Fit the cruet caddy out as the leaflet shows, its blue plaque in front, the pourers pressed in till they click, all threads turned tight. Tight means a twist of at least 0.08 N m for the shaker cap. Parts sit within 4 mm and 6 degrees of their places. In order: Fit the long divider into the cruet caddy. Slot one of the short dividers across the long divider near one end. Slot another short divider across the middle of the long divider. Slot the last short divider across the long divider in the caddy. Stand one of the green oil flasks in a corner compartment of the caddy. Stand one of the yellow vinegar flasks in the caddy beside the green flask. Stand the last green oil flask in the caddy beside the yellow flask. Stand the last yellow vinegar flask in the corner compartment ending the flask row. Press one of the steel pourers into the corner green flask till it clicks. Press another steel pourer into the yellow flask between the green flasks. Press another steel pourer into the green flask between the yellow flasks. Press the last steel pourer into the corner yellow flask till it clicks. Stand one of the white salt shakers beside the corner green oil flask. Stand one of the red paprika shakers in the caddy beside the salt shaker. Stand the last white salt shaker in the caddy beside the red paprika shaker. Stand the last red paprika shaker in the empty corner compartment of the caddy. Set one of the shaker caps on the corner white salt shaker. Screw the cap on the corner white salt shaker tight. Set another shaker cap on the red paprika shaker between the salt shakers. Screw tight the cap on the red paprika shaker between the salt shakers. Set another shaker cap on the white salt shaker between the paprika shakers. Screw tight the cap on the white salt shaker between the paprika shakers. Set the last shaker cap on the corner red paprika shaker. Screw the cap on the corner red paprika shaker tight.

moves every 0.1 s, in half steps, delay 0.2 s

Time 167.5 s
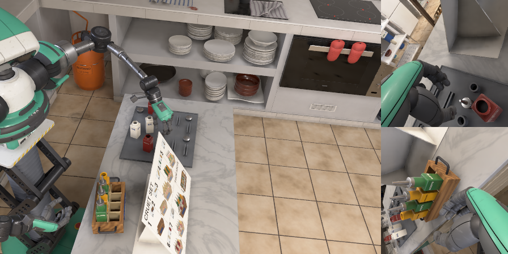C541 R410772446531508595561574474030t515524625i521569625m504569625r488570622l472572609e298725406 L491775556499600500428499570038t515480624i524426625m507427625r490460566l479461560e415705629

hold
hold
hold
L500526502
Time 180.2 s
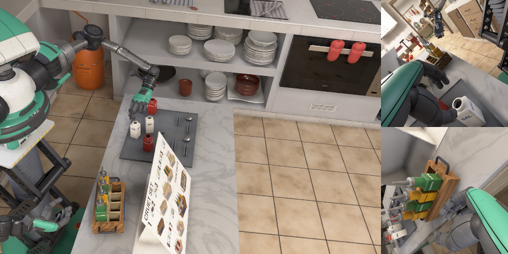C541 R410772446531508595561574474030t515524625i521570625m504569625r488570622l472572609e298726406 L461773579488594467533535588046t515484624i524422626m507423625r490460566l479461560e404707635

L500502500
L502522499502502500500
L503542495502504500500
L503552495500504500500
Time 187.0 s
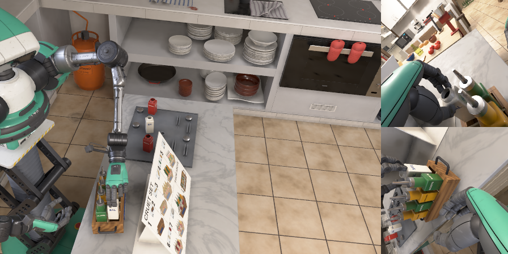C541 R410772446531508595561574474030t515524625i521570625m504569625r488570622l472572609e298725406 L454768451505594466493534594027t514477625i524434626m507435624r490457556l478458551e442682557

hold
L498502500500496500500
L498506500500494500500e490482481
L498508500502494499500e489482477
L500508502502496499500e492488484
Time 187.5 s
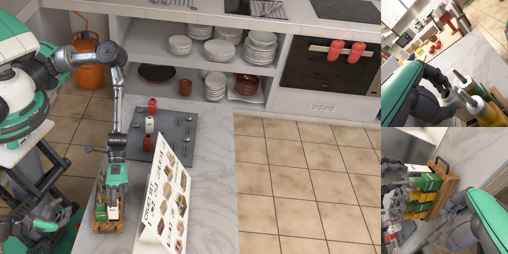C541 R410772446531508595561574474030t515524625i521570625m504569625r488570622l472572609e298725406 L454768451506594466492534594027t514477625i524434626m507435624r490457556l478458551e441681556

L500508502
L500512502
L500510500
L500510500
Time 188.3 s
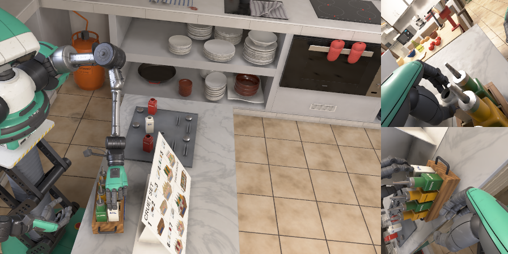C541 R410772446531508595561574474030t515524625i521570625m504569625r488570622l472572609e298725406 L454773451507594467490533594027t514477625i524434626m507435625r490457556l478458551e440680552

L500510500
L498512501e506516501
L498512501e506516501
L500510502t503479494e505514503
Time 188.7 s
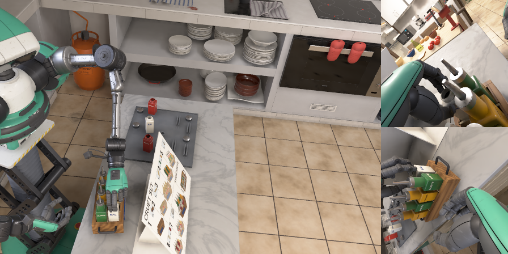C541 R410772446531508595561574474030t515524625i521570625m504569625r488570622l472572609e298725406 L454775451507594467490533594027t514477625i524434626m507435625r490457556l478458551e440682551

L502510500
L500512500
L500512500
L500510500
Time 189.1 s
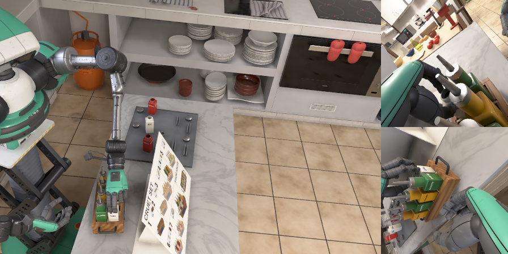C541 R410772446531508595561574474030t515524625i521570625m504569625r488570622l472572609e298725406 L454778451507594467490533594027t515477624i524434626m507435625r490457556l478458551e441685552

L500510502
L498510501
L500512502
L500508500
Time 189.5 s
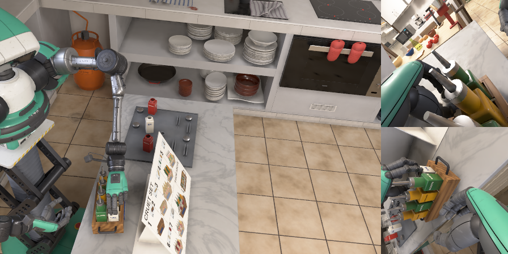C541 R410772446531508595561574474030t515524625i521570625m504569625r488570622l472572609e298725406 L454780451507594467490533594027t515477624i524434626m507435625r490457556l478458551e442687551

hold
hold
hold
Lt501489498i499506498m500503499
L500498500t501500500i500501500m500501500
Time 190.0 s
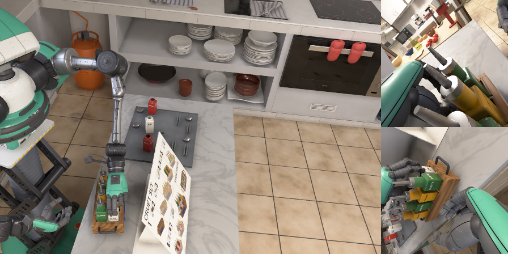C541 R410772446531508595561574474030t515524625i521570625m504569625r488570622l472572609e298725406 L454781451507594467490533594027t515477624i524434626m507435625r490457556l478458551e442688551

L500496500t500501500i500499500m500499500
Lt500501500i500498500m500498500
Lt500501500i500498500m500497500
L500498500t500502500i500497500m500497500
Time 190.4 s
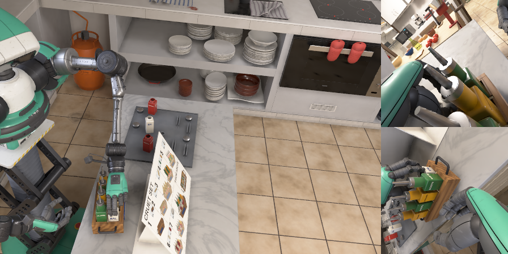C541 R410772446531508595561574474030t515524625i521570625m504569625r488570622l472572609e298725406 L454781451507594467490533594031t515479625i524432626m507434625r490457556l478458551e442688551

Lt500504499i500493499m500494500r500502503l501501503
Lt500502499i500495499r500503504l500501503
Lr500500505l501502506
L500478502t500499500r500500503l500501504
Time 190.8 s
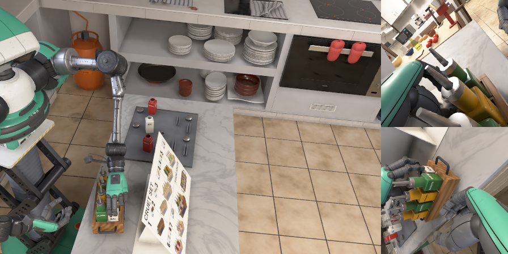C541 R410772446531508595561574474030t515524625i521570625m504569625r488570622l472572609e298725406 L454781451507594467490533594038t515481624i524427626m507428625r490458558l478459552e442688551

L501440504500502500500r500500502l500500503
L507412522500506500500m500499500r500500502l500500502
L513408550500512502500r500500502
L518420578500514502500t500503500i500497500m500497500r500500502
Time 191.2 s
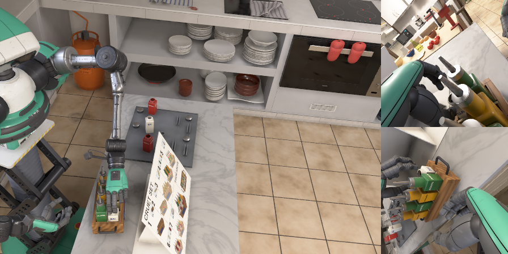C541 R410772445531508595561574474030t515524625i521570625m504569625r488570622l472572609e298725406 L454774451507594467490534594040t515481624i524425625m507426625r490459562l478460557e441684552

L524438598500514502500r500500502l501500501
L527456609500514502500r500500502e494572653
L528470616500514502500e481574637
L527476618500516502500r500501501l500501501e466566624
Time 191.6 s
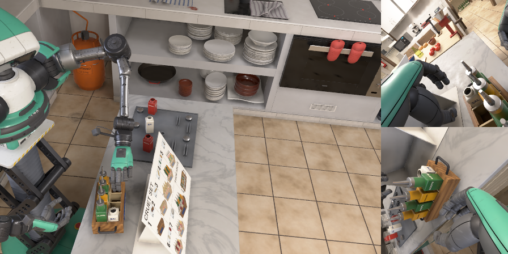C541 R410772446531508595561574474030t515524625i521570625m504569625r488570622l472572609e298725406 L457759467504594466499534594045t515483624i524423625m507423625r490459564l478460559e443686577

L525482617501516502500r500501501e460554606
L527482618501516502500e456538590
L527488618501514502500e455530578
L529480618500514502500e453518569
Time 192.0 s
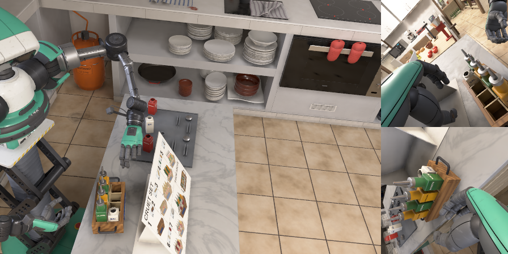C541 R410772446531508595561574474030t515524625i521570625m504569625r488570622l472572609e298725406 L463754490501594466508534594046t515484624i524423625m507423625r490460566l478461560e438698602

L527482618501514504500e458510554
L527482618501516504500e460506546
L527484618501516502500e464506539
L529486618501514502500e467504533
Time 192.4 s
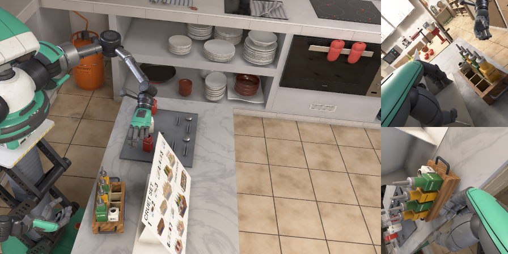C541 R410772446531508595561574474030t515524625i521570625m504569625r488570622l472572609e298725406 L469750513496594466516534593046t515484624i524423625m507423625r490460566l478461560e429702616

L529492618501514502500e476502523
L528508616501514502500e481502518
L525530611501516502500
L522560596501516502500
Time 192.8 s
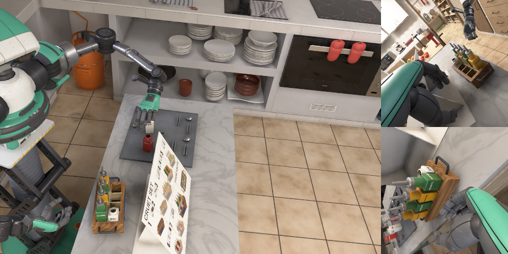C541 R410772446531508595561574474030t515524625i521570625m504569625r488570622l472572609e298725406 L474748536493594467525534591046t515484624i524423625m507423625r490460566l478461560e422703623

L518586572501514502500
L510604546501514502500
L505604522501512502500
L502578509
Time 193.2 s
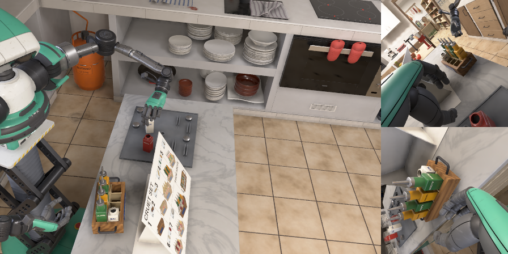C541 R410772446531508595561574474030t515524625i521570625m504569625r488570622l472572609e298726406 L478760554489594468533534588046t515484624i524423625m507423625r490460566l478461560e422706624

L500540502
hold
hold
hold
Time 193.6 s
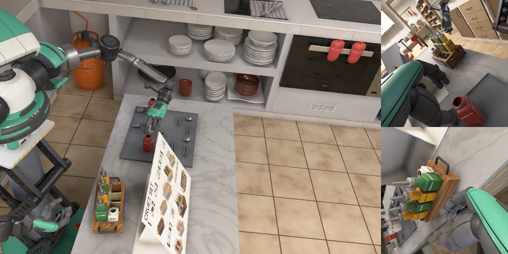C541 R410772446531508595561574474030t515524625i521570625m504569625r488570622l472572609e298726406 L479773555487594469536534587046t515484624i524423625m507423625r490460566l478461560e425710620

L500522498
L499542496500498500500
L497554495
L499546498
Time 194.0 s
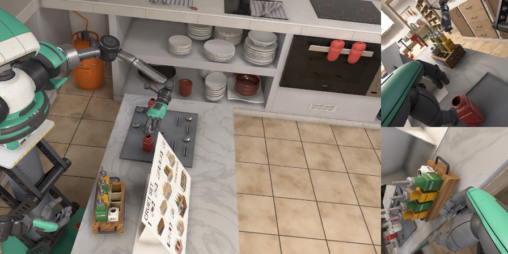C541 R410772446531508595561574474030t515524625i521570625m504569625r488570622l472572609e298726406 L478776555487594469536534587046t515484624i524423625m507423625r490460566l478461560e425711620

L500530500
hold
hold
Lt500497500i500503500m500502500
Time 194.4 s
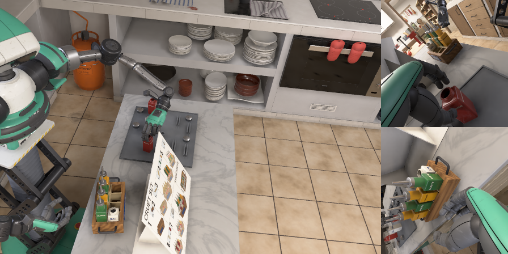C541 R410772446531508595561574474030t515524625i521570625m504569625r488570622l472572609e298726406 L478784555487594469536534587046t515484624i524423625m507423625r490460566l478461560e427714618

Lt500495500i500505500m500504500
Lm500504500
Lt500496500i500505500m500504500
Lt500497500i500504500m500504500
Lt500496500i500505500m500504500
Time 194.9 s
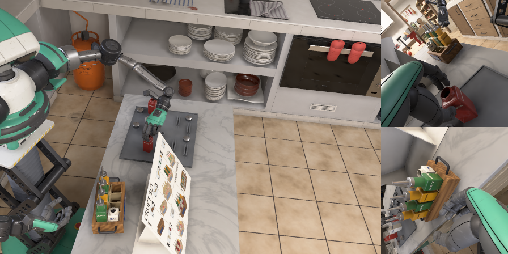C541 R410772446531508595561574474030t515524625i521570625m504569625r488570622l472572609e298726406 L478784555487594469536534587037t515480624i524427625m507427625r490460566l478461560e427714618

Li500505500m500504500
Lt500501500i499500500m500504500
Lm500504500
Li500499500m500504500
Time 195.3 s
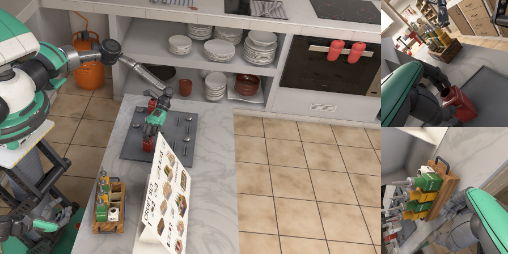C541 R410772446531508595561574474030t515524625i521570625m504569625r488570622l472572609e298726406 L478784555487594469536534587031t514478624i524432626m507432625r490460566l478461560e427714618

Lt501494500i500503500m500501500
Lt501486498i500507499m499504498r500499498l501499498
Lt502479496i499510498m499508497r500500497
Lt502480495i499510497m499510496r500500497l501499497
Lt502479494i499511497m500512496r500500497
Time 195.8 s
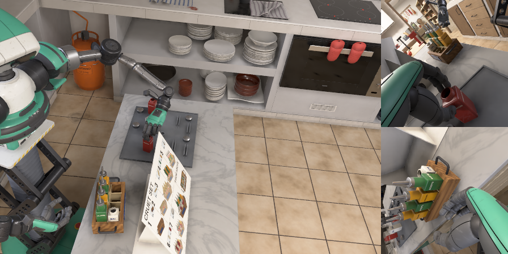C541 R410772446531508595561574474030t515524625i521570625m504569625r488570622l472572609e298726406 L478784555487594469536534587030t515478625i524432625m506432625r490460566l479461559e427714618

Lr500500497l500500498
Lr500500497l500500498
Lr500500497l500500498
hold
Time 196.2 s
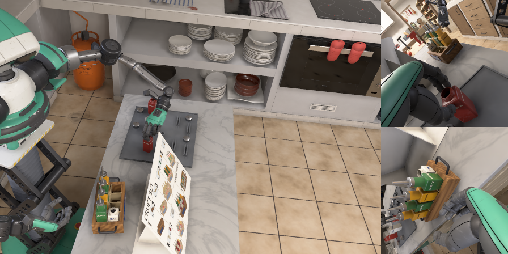C541 R410772446531508595561574474030t515524625i521570625m504569625r488570622l472572609e298726406 L478784555487594469536534587029t515477624i524433625m507432625r490460562l479460556e427714618

Lr500499497l500499498
L499480498500498500500
L499444496500496500500
L497408487500492500500r500499498l500499498
L492392473500488500500
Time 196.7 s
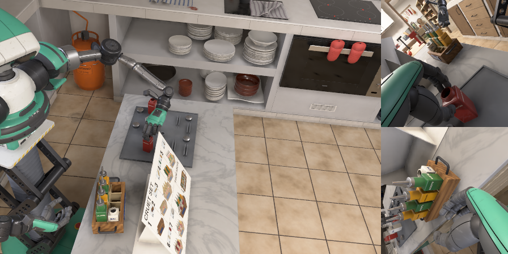C541 R410772446531508595561574474030t515524625i521570625m504569625r488570622l472572609e298726406 L478783555487594469535534587029t515477624i524433625m507432626r490459558l478459553e426714618

L487394452500484498500
L482408430500484498500r499499499
L476430410498484500500e497480503
L474452395498486500500e508484494
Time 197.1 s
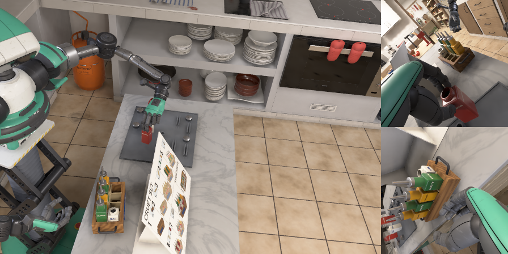C541 R410772446531508595561574474030t515524625i521570625m504569625r488570622l472572609e298726406 L477764550490594468529533590029t515477624i524433625m507432626r490458556l478458551e421708624

L471470388498484500500e518490484
L468484383500484500500e524494479
L468488383498484500500e529490472
L468488383499484498500
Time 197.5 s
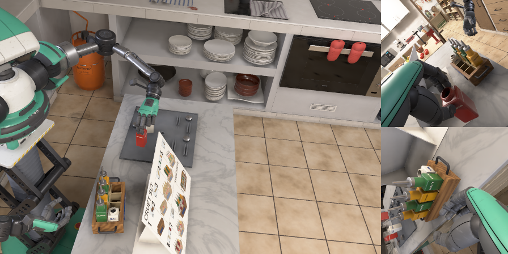C541 R410772446531508595561574474030t515524625i521570625m504569625r488570622l472572609e298725406 L472753530494594467519533592029t515477624i524433625m507432626r490458556l478458551e422705623

L470490384499484498500
L469490381499484498500
L471492382499484498500e546472435
L471494382500484498500e547456425
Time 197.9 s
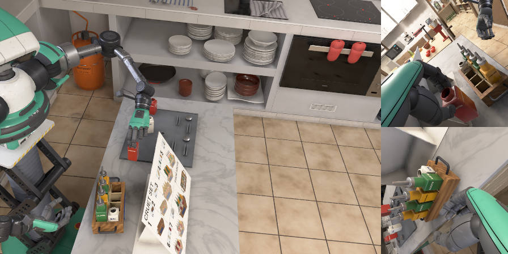C541 R410772446531508595561574474030t515524625i521570625m504569625r488570622l472572609e298725406 L466751507498594467509534594029t515477624i524433625m507432626r490458556l478458551e429703616

L470500384500484498500e544444410
L468510383500484498500e539424390
L473524397499486498500e525406380
L478540421499488498500e503378359
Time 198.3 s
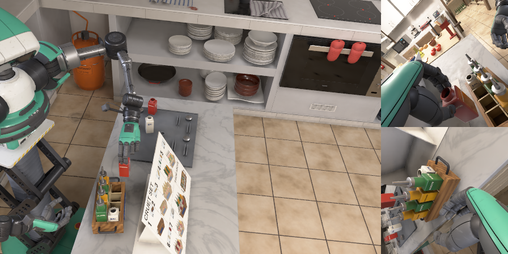C541 R410772446531508595561574474030t515524625i521570625m504569625r488570622l472572609e298725406 L460749483502594467499533594029t515477624i524433625m507433626r490458556l478458551e438696601

L484550447500490500500e473364339
L494550466500490498500e464394349
L505556481501490496500e478458394
L506556491e499506442
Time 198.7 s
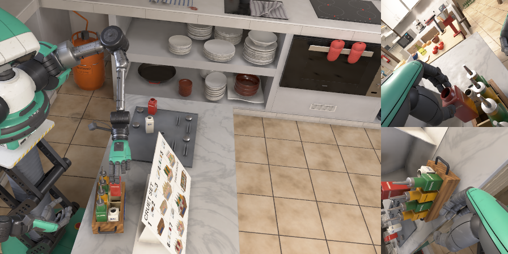C541 R410772446531508595561574474030t515524625i521569625m504569625r488570622l472572609e298725406 L454756466504594466492534594029t515477624i524433625m507433626r490458556l478458551e440674574

L504538501500496498500e504514474
L501512502e500502492
hold
hold
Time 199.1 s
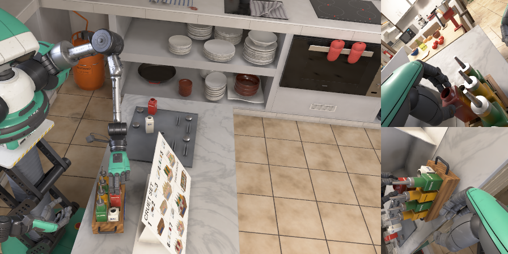C541 R410772445531508595561574474030t515524625i521570625m504569625r488570622l472572609e298725406 L455766463507594467488534593029t515477624i524433625m507433626r490458556l478458551e438671560

hold
hold
L500500500
L498502500
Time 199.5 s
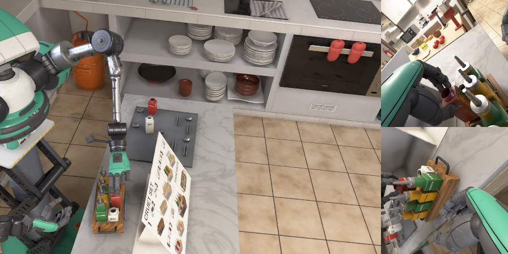C541 R410772446531508595561574474030t515524625i521570625m504569625r488570622l472572609e298725406 L455766463508594467487534593029t515477624i524433625m507433626r490458556l478458551e437670560

L495506497498500500500e504508499
L493506496e504510499
L493506496499502498500e504510499
L495506497499502498500e503508497
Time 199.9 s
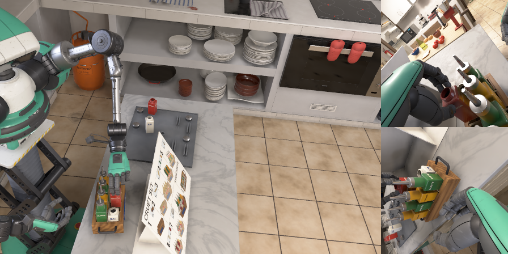C541 R410772446531508595561574474030t515524625i521570625m504569625r488570622l472572609e298725406 L454767463508594466487534593029t515477624i524433625m507433626r490458556l478458551e438671559

L495506497e504510499
L497508497t503479495i498510497m499512495r500499500e506512501
L498510500e507514504
L500510500
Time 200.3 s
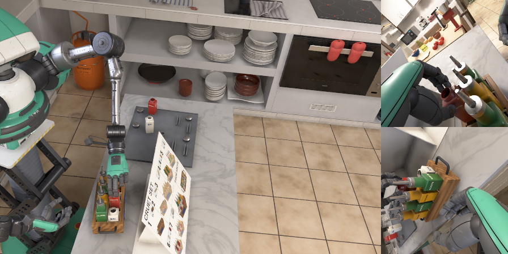C541 R410772446531508595561574474030t515524625i521570625m504569625r488570622l472572609e298725406 L453769462508593465489535593029t515477624i524433625m507433626r490458556l478458551e438673559

L500510500
L500510500
L500510500e505512503
L500512502e508518508
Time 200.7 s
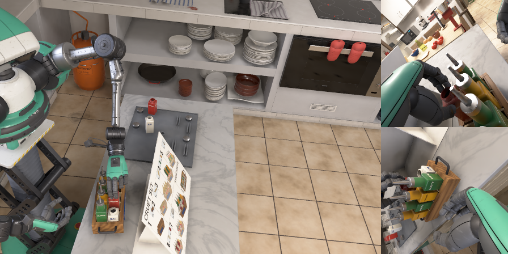C541 R410772446531508595561574474030t515524625i521570625m504569625r488570622l472572609e298725406 L453771462508593465488535593029t515477624i524433625m506433625r490457556l478458551e439675559

L500512502e508518508
L500510502
L498510500498500500500
L498510500
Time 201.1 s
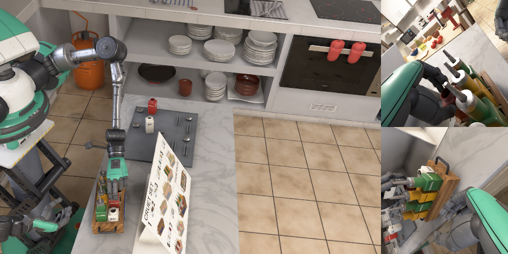C541 R410772446531508595561574474030t515524625i521570625m504569625r488570622l472572609e298725406 L453773462508594466488535593029t515477624i524433625m506433625r490457556l478458551e441678560

L500512500
L500510500
L500512500
L500510500
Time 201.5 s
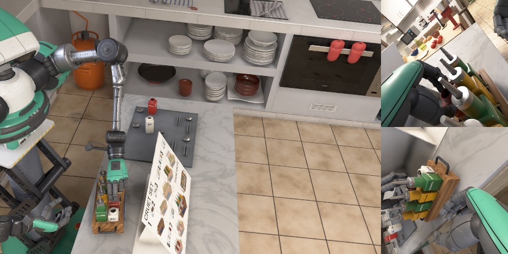C541 R410772446531508595561574474030t515524625i521570625m504569625r488570622l472572609e298725406 L453776462509593465488536593029t515477624i524433625m506433625r490457556l478458551e441680560

L500510500
L500510500
L500512502e505516503
L500512502e506518508
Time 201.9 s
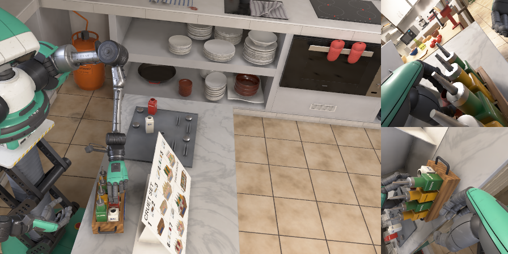C541 R410772446531508595561574474030t515524625i521570625m504569625r488570622l472572609e298725406 L453778462509593465489536593029t515477624i524433625m506433625r490457556l478458551e442682559

L500510502e506520508
L500510500
L500510500
hold
